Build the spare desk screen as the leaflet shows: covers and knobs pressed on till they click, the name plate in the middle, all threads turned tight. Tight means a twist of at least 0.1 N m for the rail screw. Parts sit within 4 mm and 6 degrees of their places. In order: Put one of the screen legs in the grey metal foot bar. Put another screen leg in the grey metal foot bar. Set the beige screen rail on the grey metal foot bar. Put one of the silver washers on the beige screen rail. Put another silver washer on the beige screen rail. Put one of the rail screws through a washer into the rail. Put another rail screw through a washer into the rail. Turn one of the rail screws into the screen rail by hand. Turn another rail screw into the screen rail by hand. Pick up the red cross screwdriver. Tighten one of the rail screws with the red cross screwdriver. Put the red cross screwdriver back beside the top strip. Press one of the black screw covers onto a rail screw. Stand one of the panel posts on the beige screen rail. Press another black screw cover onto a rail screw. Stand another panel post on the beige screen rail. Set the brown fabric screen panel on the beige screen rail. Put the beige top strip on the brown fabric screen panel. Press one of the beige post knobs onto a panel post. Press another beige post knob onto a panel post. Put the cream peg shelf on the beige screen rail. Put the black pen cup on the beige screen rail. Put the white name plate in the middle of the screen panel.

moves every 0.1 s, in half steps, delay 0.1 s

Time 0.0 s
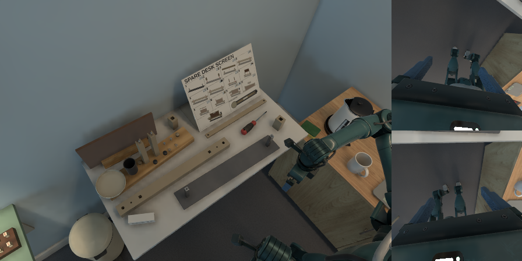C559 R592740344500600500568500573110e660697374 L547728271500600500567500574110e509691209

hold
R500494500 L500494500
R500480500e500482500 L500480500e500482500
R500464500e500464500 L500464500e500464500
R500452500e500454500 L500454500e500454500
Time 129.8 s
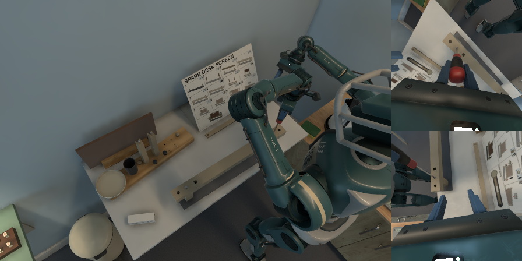C559 R597747454461579453438515577052e677730441 L591735410499600501458501409029e538655363

L498504500500532500500
L498504500500562500500
L498504500500574500500
L500504500500574502500
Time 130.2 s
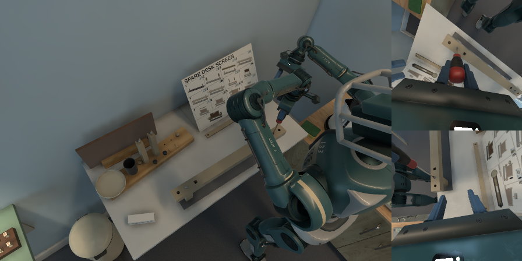C559 R597747454461579453438515577052e677730441 L590735410499600501434500425029e535658364

L500504500500574502500
L498502500500576500500
L498502500500576500500e487516501
L498502500500572500500
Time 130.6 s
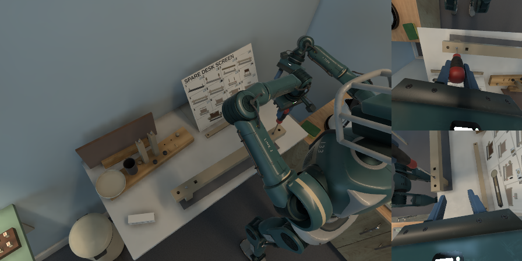C559 R597747454461579453438515577052e677730441 L590736409500600501404500471029e533662365

R500500500 L500502500500556500500
L500502500500538500500
L500500500500482500500
hold
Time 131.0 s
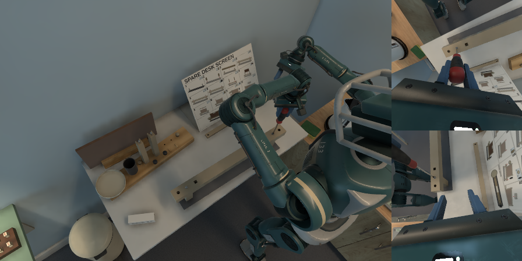C559 R597747454461579453438515577052e677730441 L590736409500600501400500503029e532664365

hold
hold
hold
L500486500
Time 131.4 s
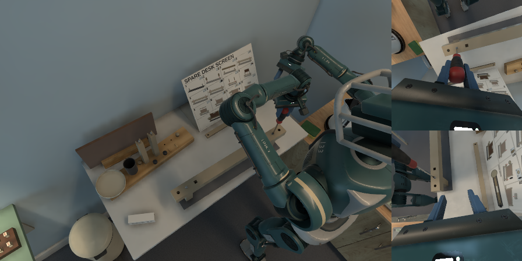C559 R597747454461579453438515577052e677730441 L590736409500600501400500491029e532663365

L495470497500496500500
L471464481500478500500
L444468465500460500500
L423476450500444500500
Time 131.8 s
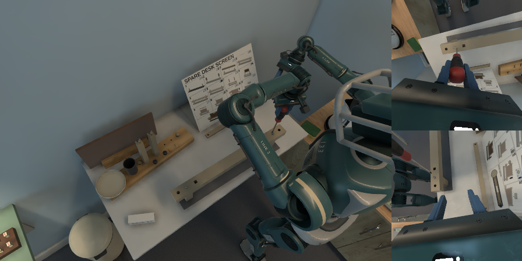C559 R597747454461579453438515577052e677730441 L584729406500600502403500476029e527659358

L412482443498436500500
L409488440498434500500e445480410
L409490440500434500500
L409490440500434502500
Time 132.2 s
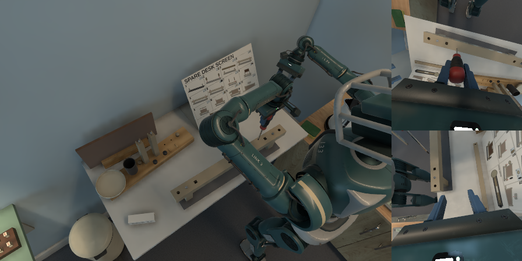C559 R597747454461579453438515577052e677730441 L565726393500600502426501433029e514655339

L407492440498434502500
L407496440498432500500
L407498440500432500500
L409498440500434502500e475518400
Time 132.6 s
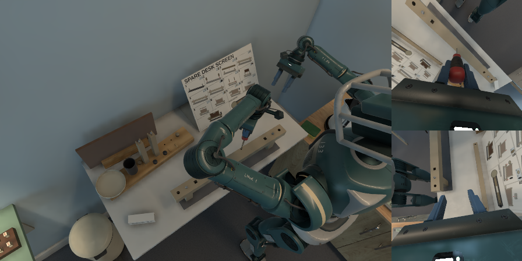C559 R597747454461579453438515577052e677730441 L545725380499600501467501406029e505658317

L409500440498434502500e481524401
L407502440498432502500
L405506440500432502500e482560408
L407508440500434502500e486568415
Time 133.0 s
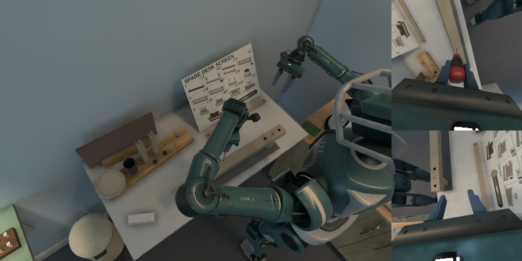C559 R597747454461579453438515577052e677730441 L525726367499600501517501401029e501667296

L407510440498432500500e493572423
L407512442498432500500e499570430
L407516442498432502500
L410516443500436502500
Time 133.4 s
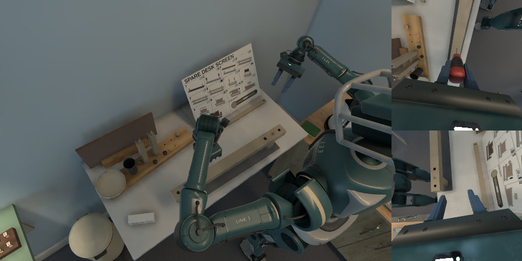C559 R597747454461579453438515577052e677730441 L506729354500600500562500422029e501682280

L418516447500440502500
L439512460498456502500
L460506477498472502500
L478502489
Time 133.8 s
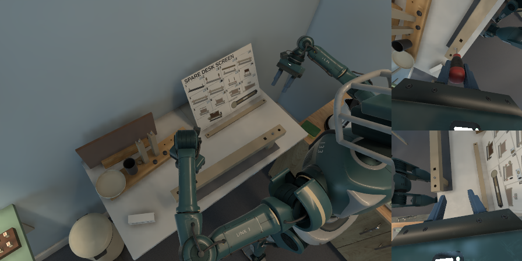C559 R597747454461579453438515577052e677730441 L493731345499600499585500447029e503689273

hold
hold
hold
L502506500
L502514500
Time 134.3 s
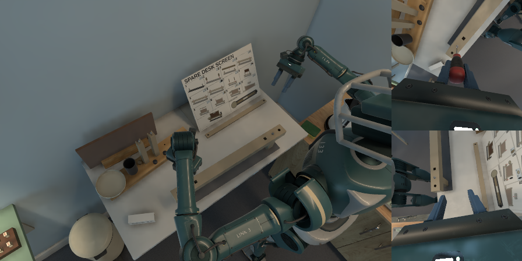C559 R597747454461579453438515577052e677730441 L492732345499600499586500448029e503690272

L500518500
L500514502
L500510500
L502510500
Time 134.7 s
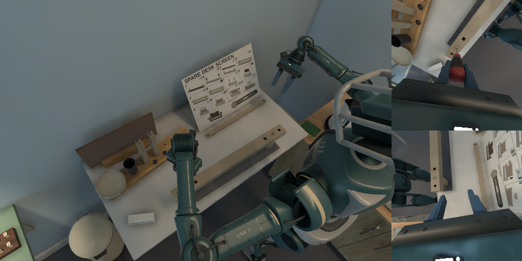C559 R597747454461579453438515577052e677730441 L492735345499600499586500448029e503691272

hold
L500508500
hold
hold
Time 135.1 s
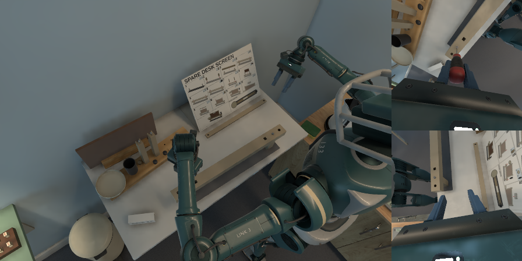C559 R597747454461579453438515577052e677730441 L492735345498600499586501448029e503691272

L500506500
L500506500500504500500
L500504500500530500500
L500504500500558500500
L498504500500572498500
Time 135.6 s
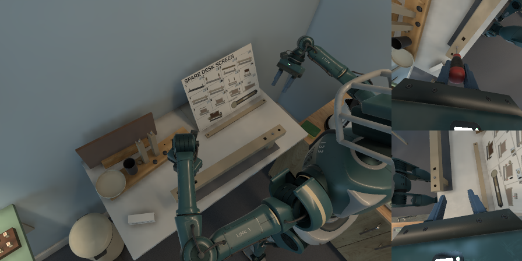C559 R597747454461579453438515577052e677730441 L492735345498600499577501436029e503691272

L498504500500574498500
L500504500502576500500
L500504500502574500500
L498502500502574500500
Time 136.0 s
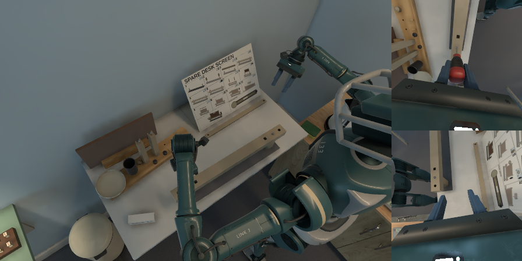C559 R597747454461579453438515577052e677730441 L492735345499600500531500405029e503692272

L498502500500574502500
L500502502502574502500
L500500502502574502500
L498500500502574500500
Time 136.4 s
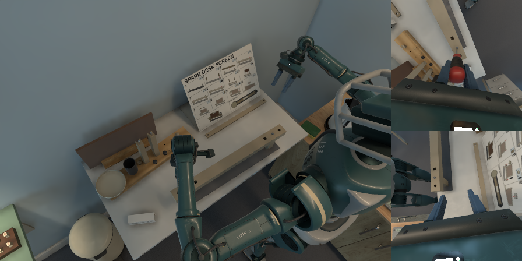C559 R597747454461579453438515577052e677730441 L492736345500600500477500403029e503692271

L500500502502574500500
L500500502502574500500
L500500502502570500500
L500500502502556500500
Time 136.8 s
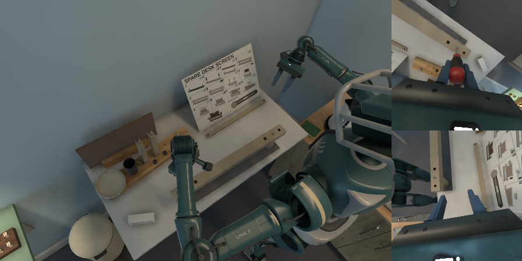C559 R597747454461579453438515577052e677730441 L492736345500600500430500429029e503693271

L500498500502536500500
L500498500502526500500
L500498502502526500500
L502498502502526500500
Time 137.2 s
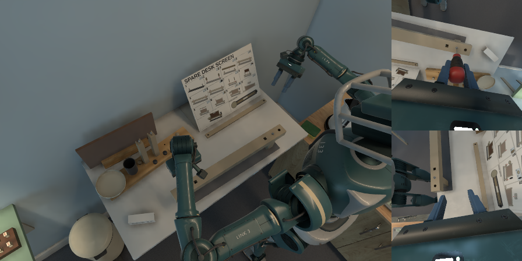C559 R597747454461579453438515577052e677730441 L492736345501600501414501448029e503693271

L502498502502526500500
L500500500500498500500
hold
hold
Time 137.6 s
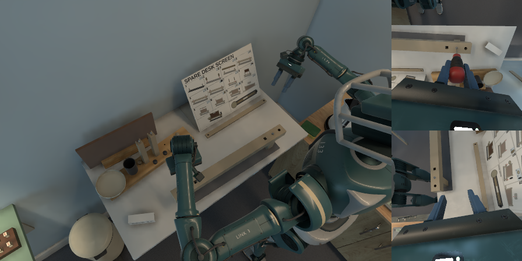C559 R597747454461579453438515577052e677730441 L492736345500600500410501456029e503693272

hold
hold
R489498493 L500486500
R477496485 L503474505500500498500
R456494469 L522476528504496491500
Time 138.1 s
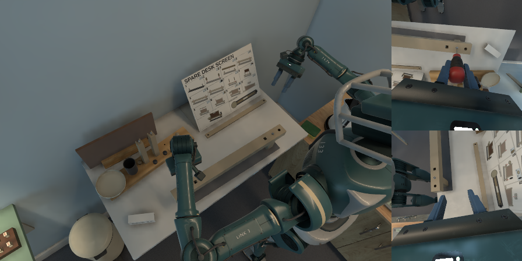C559 R595747453461579453438515577052e675731441 L492734345501600501410501456029e503692272

R436492459 L543490553508494481500
R423490450 L557504574512492474500
R418488447 L565516584515490469500
R416486446 L568520587517490469500e486482544
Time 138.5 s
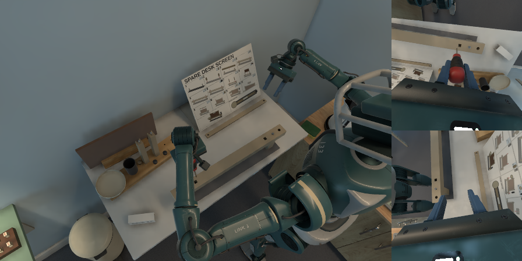C559 R581745444461579453438515577052e664731441 L502733358515599508414517452029e500688280

R418490447 L570522588517490469500e487480546
R424500448 L570524588516490467500e487490550
R436510455 L566526587516490467500e487502550
R458518466 L566528587517490469500e488506553
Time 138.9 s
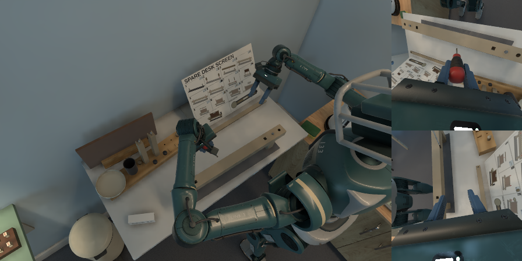C559 R564744432461579453438515577052e650731439 L517738376537591520425542450029e497685292

R480520479 L566528587517490469500e490508555
R494514492 L566528587515490469500
R498504498 L566528587516490467500
L563530584518490467500
